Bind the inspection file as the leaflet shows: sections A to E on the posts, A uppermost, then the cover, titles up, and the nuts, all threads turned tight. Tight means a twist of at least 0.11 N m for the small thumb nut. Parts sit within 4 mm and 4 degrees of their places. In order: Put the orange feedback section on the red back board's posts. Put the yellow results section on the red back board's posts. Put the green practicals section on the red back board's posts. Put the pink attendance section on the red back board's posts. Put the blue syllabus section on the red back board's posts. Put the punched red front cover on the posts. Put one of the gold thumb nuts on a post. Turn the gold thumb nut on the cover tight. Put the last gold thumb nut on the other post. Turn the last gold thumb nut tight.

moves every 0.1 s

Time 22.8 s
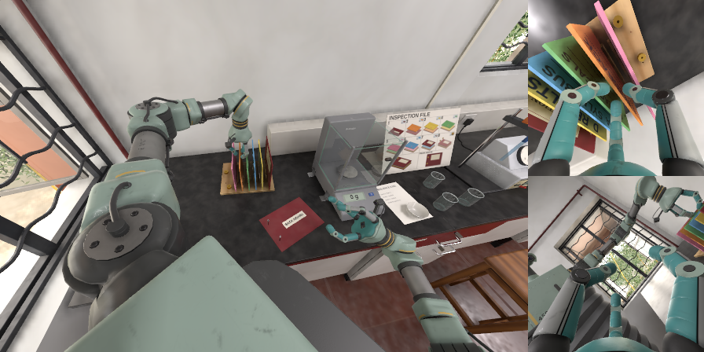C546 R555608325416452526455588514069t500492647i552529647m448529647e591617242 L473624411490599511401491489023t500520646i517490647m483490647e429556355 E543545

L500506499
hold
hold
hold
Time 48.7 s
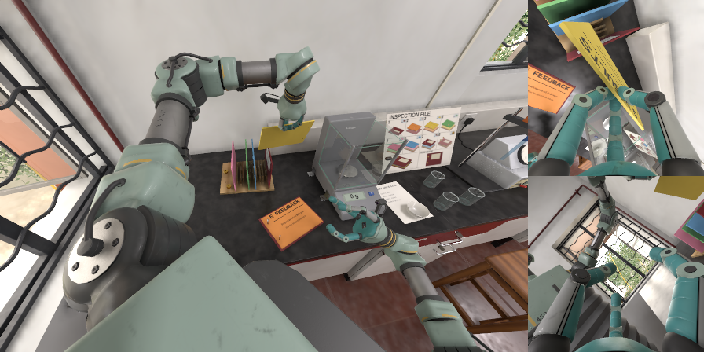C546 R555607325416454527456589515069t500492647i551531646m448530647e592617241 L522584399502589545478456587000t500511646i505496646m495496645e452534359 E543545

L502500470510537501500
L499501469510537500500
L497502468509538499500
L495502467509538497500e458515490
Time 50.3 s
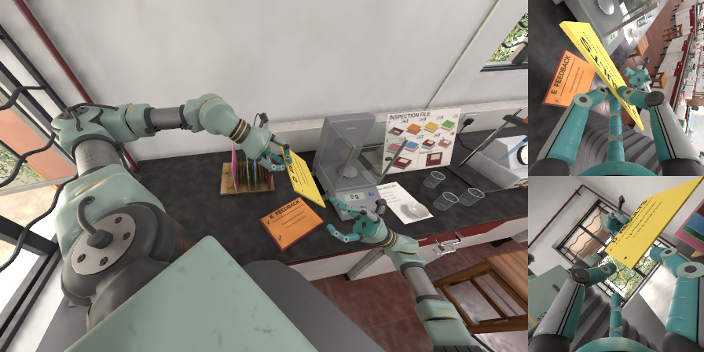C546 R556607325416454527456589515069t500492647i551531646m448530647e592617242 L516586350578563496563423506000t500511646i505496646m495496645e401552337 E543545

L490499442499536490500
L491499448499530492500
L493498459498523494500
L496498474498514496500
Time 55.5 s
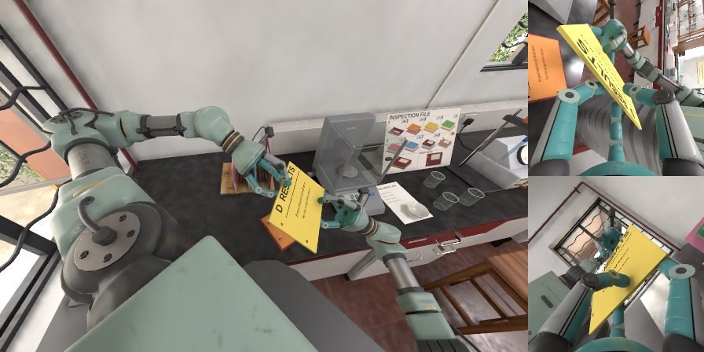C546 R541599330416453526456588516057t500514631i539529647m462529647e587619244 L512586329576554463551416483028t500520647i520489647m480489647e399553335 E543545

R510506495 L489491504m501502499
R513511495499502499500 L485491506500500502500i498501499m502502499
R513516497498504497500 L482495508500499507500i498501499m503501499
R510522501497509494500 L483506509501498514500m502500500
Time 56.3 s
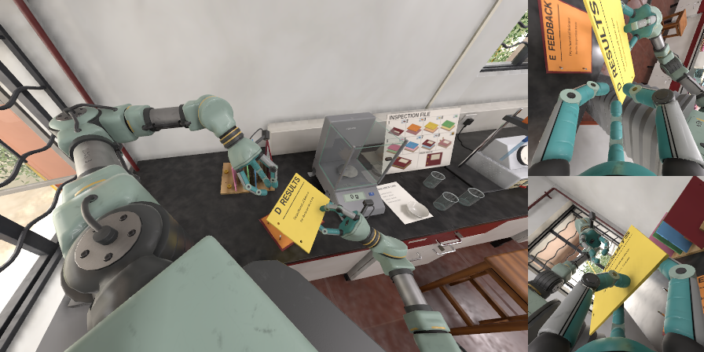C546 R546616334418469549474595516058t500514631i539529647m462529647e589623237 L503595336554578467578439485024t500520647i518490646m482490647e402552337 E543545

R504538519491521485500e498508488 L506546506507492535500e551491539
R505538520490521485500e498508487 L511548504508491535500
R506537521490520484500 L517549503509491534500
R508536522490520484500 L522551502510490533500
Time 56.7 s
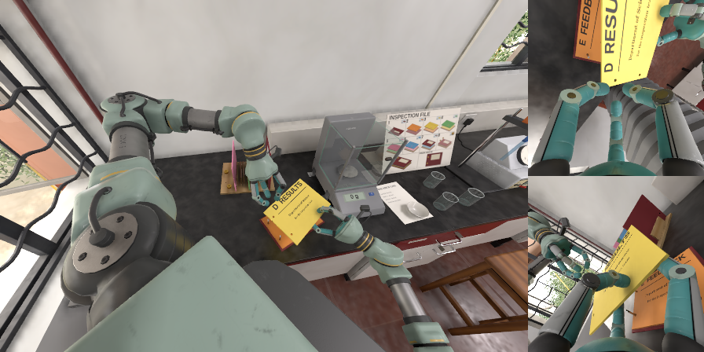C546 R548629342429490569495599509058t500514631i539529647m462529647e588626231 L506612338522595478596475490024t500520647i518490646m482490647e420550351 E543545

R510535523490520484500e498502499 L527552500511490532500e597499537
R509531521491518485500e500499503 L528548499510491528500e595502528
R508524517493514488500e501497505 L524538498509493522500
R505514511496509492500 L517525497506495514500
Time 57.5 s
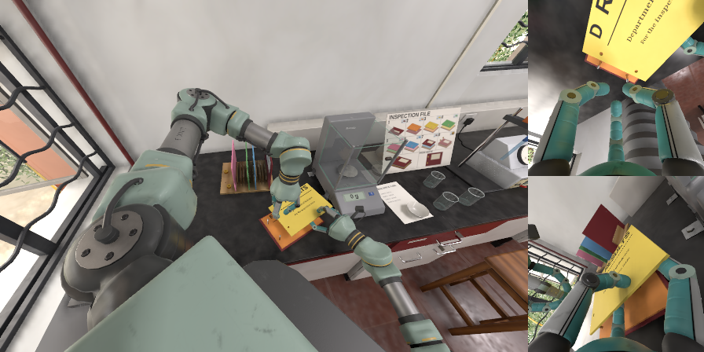C546 R552642351445510583514599498058t500515631i539529647m462529647e588625232 L514630338490599490599511500024t500520647i518490646m482490647e456551362 E543545

hold
hold
hold
hold
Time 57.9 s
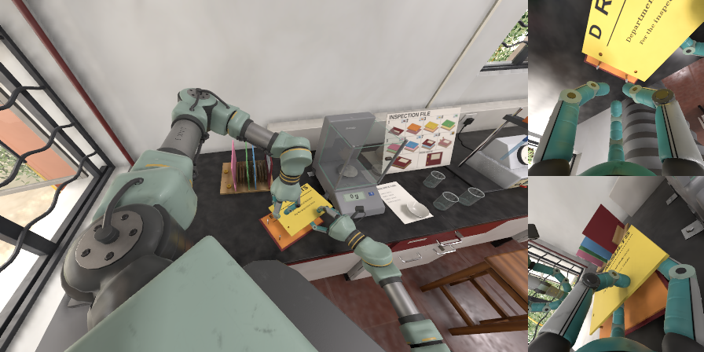C546 R552642351445510583514599498058t500514631i539529647m462529647e587625232 L515630338490599490599510500024t500520647i518490646m482490647e456551362 E543545

hold
hold
hold
R497498496
R494499494
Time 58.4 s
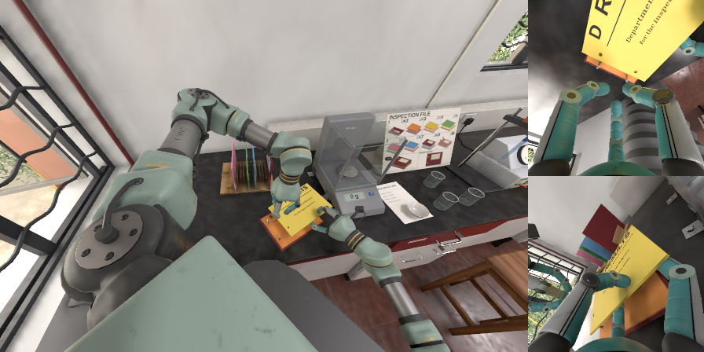C546 R551642351445510583514599498059t500515631i539529647m462530647e588625232 L515630338490599490599510500024t500520647i518490646m482490647e456551362 E543545

R489500490499500500500
R486500488
R484500486
R484500486
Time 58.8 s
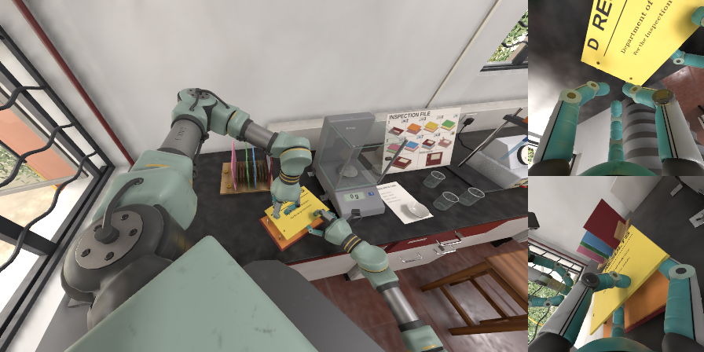C546 R547642347445511583514599497058t500515631i539529647m462529647e588626229 L515630338490599490599510500024t500520647i518490646m482490647e456551362 E543545

R487500488
R490500491
R494500494500501500500
R497500496
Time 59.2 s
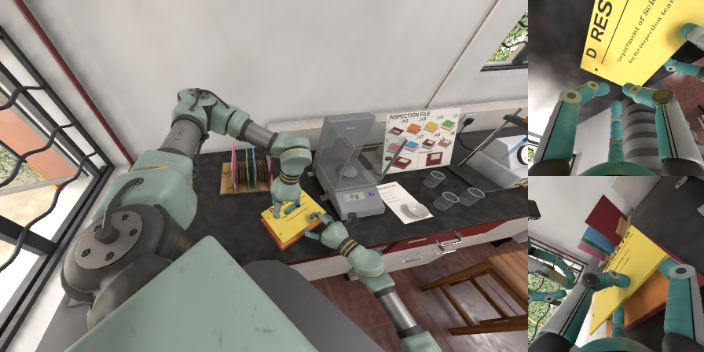C546 R544643345446511583514599496058t500514631i539529647m462529647e588627227 L515630338490599490599510500024t500520647i518490646m482490647e456551362 E543545

R499501497
R500502498
R500503499
R500503499
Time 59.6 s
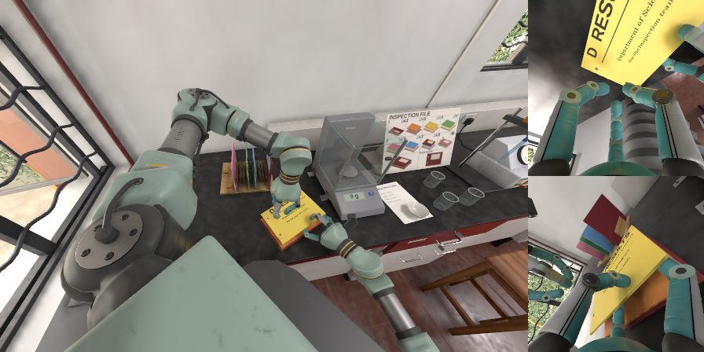C546 R544644345446511583514599496059t500515631i539529647m462530647e587628226 L515630338490599490599510500024t500520647i518490646m482490647e456551362 E543545

R499502499
R500501498
R500500498
hold
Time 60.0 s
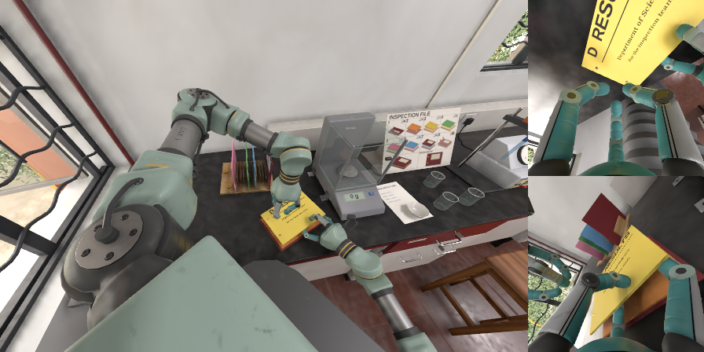C546 R544645345446511583514599496059t500515630i539529647m462530647e586629226 L515630338490599490599510500024t500520647i518490646m482490647e456551362 E543545

hold
hold
hold
R500499499 L499496503501495501500
R500500499 L498493508502489501500
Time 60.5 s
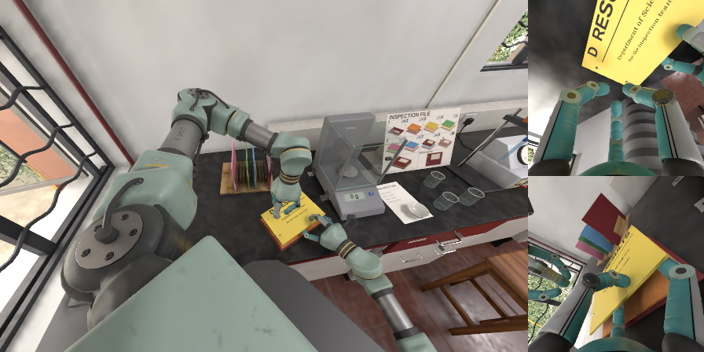C546 R544646345446511583514599496058t500514631i539529647m462529647e586629226 L515630339490599490599511501024t500520647i518490646m482490647e456551362 E543545

R500502498 L497489516504479502500
R499503498 L495485521505471502500
R499504498 L494483526506466503500
R499504499 L493482528506463503500
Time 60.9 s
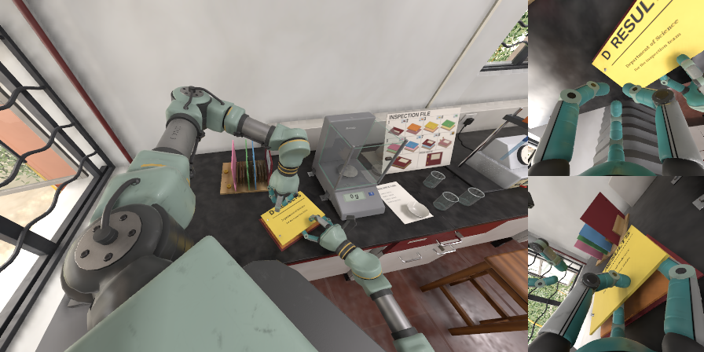C546 R544647345446511583514599496058t500515631i539529647m462530647e585629226 L513626345490599492595512529024t500520647i518490646m482490647e452549362 E543545

R500504499 L493483528507462503500
R500504499 L493484528507462502500
R500503498 L492485528507462502500
L492485529507463502500
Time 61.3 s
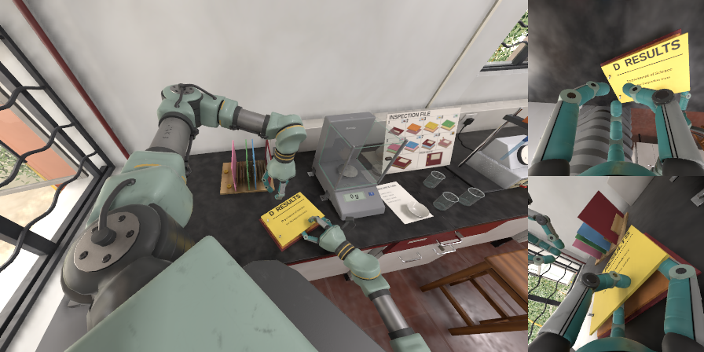C546 R544649345446511583514599496059t500515630i539529647m462530647e583630226 L511621355490599495573511567024t500520647i518490646m482490647e448548361 E543545

L490486529507462502500
L490487529507462501500
L489488528507462501500
L489488528507462500500
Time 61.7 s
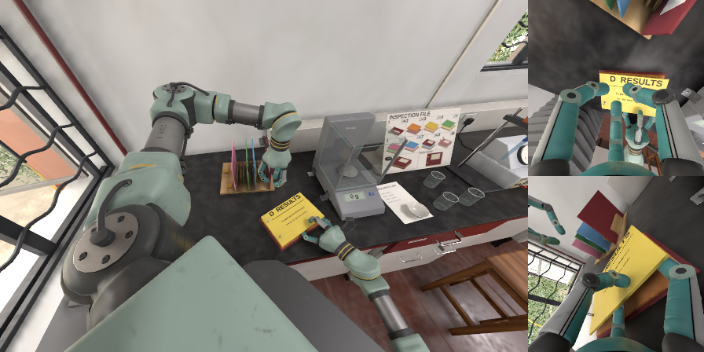C546 R544649345446511583514599496058t500514631i539529647m462529647e583630226 L508618365490599498538506592024t500520647i518490646m482490647e445547360 E543545

L488489528507463500500
L488490528507463500500
L487491528506463500500
L487491528506462500500e496499499
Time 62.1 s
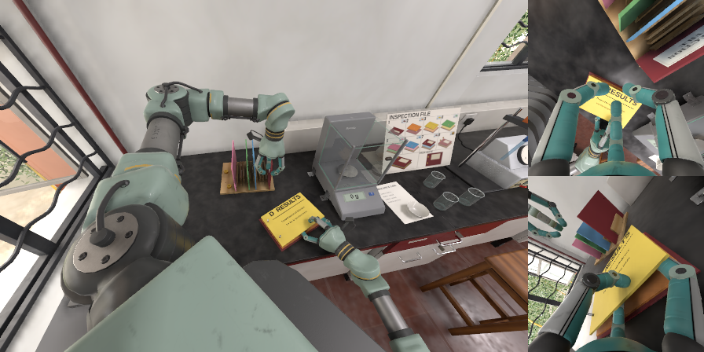C546 R544649344446511583514599496058t500515631i539529647m462530647e583630226 L504615375490599501496499600024t500520647i518490646m482490647e441547359 E543545

L486492527507462499500e496499499
L485493528507462499500e496499499
L484494528507462499500
L484494528507462499500
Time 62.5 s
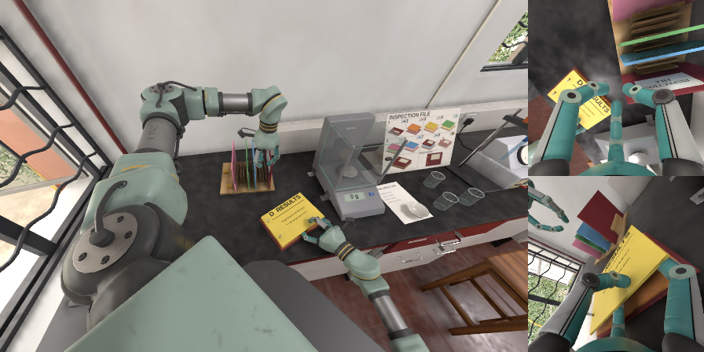C546 R544650344446511583514599496059t500515630i539529647m462530647e583630226 L499613385490599503454492588024t500520647i518490646m482490647e439547359 E543545

L484495527507463498500
L483496527507463498500
L482497527507463498500
L481497527506462497500
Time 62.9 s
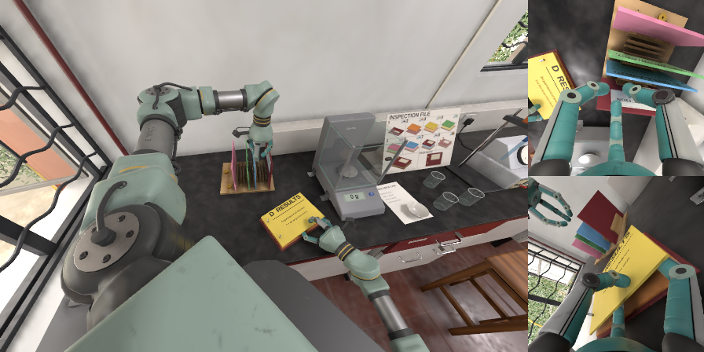C546 R544650344446511583514599496058t500514631i539529647m462529647e583630226 L493612395490599506421488561024t500520647i518490646m482490647e437549358 E543545

L481498528507462497500
L481499527507462497500
L481500527507463497500
L481500526506465497500
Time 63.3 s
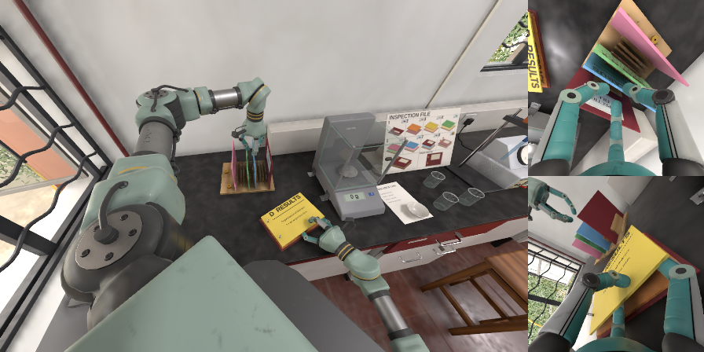C546 R544650344446511583514599496058t500514631i539529647m462530647e583630226 L487612404490599509403488521024t500520647i518490646m482490647e436550358 E543545

L483500521505470497500
L487500515504478498500
L492499508503487498500
L497498503502494499500
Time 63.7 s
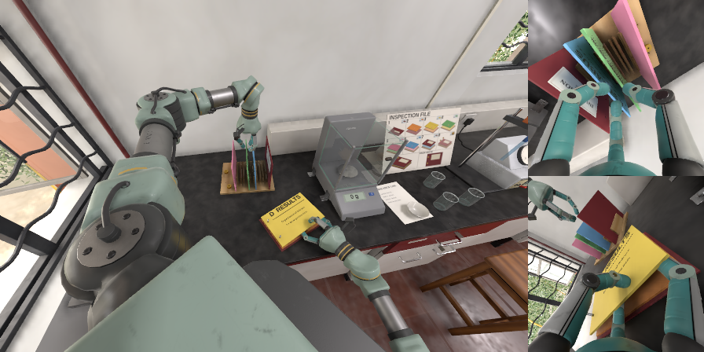C546 R544650344446511583514599496059t500515631i539529647m462530647e583630226 L482613411490599511401491492024t500520647i518490646m482490647e435551357 E543545

hold
hold
hold
hold
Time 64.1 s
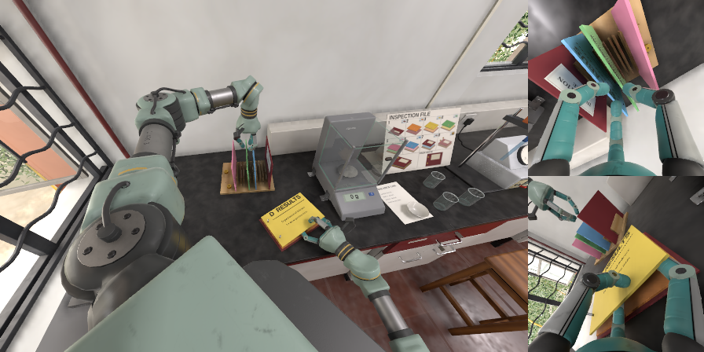C546 R544650344446511583514599496058t500514631i539529647m462529647e583630226 L482613411490599511401491490024t500520647i518490646m482490647e435552357 E543545

Rt500498503i510506500m490506500
Rt500476517i515509499m485509499
Ri517506499m483506499
Rt500475516i518505498m484504498
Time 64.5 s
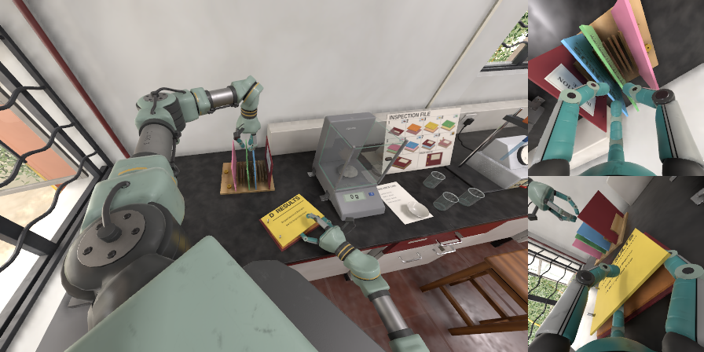C546 R544649344446511583514599496072t500494646i553536647m448536647e583630226 L482613411490599511401491490024t500520647i518490646m482490647e435552357 E543545

Rt500484507i515501497m493500499
Rt500494502i507498498m499498500
Rt500498501i496494500m508496501
Rt500499501i486492502m514494501
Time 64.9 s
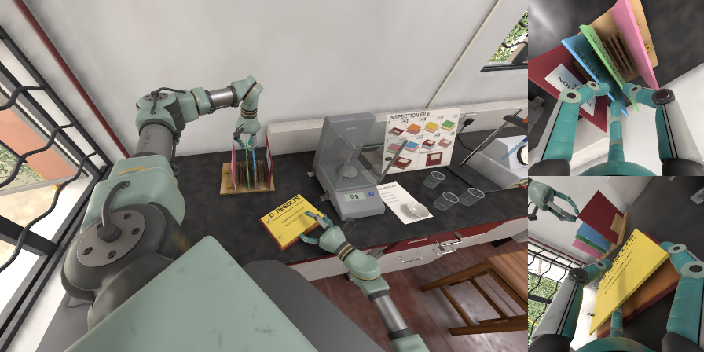C546 R544650344446511583514599496082t500485650i560535645m447534647e583630226 L482613411490599511401491490024t500520647i518490646m482490647e435552357 E543545

Rt500498502i482495502m510497501
Ri480499501m504500500
Ri481501500m498502500
Ri487502500m497502500
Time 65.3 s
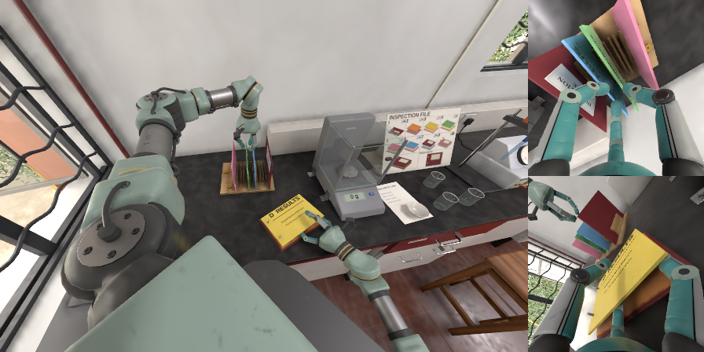C546 R544650344446511583514599496067t500483652i538534647m453533647e583631226 L482613411490599511401491490024t500520647i518490646m482490647e435552357 E543545

Ri498501501m497501500
Ri511499501
Ri521498500
Ri522498499
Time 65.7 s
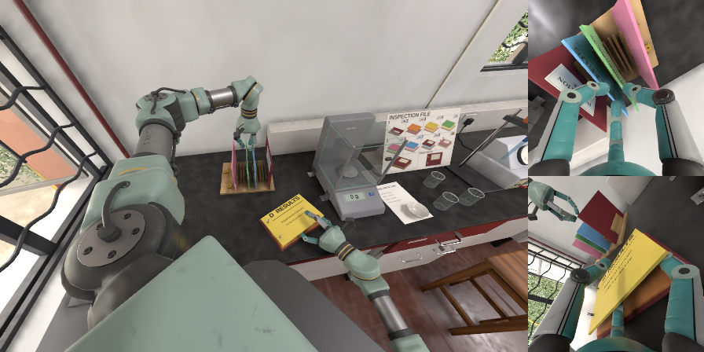C546 R544650344446511583514599496074t500483652i549533648m451533647e583631226 L482613411490599511401491490024t500520647i518490646m482490647e435552357 E543545

Ri521498497
Ri515499496
R501498497i505499498 L500501498
R502498495i491500500 L499506498
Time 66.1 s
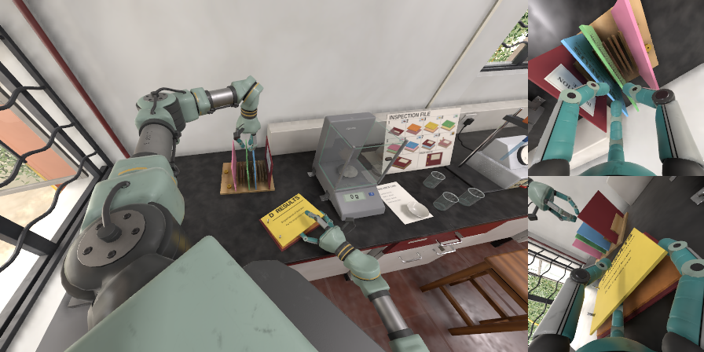C546 R544649344446511583514599496083t500483652i564532645m451534647e583630226 L482613411490599511401491490024t500520647i518490646m482490647e435552357 E543545

R505498492i489500501 L499514498
R506498489i492500501 L498520499500499500500
R508498486 L498523500
R509498484i499499500 L498523500
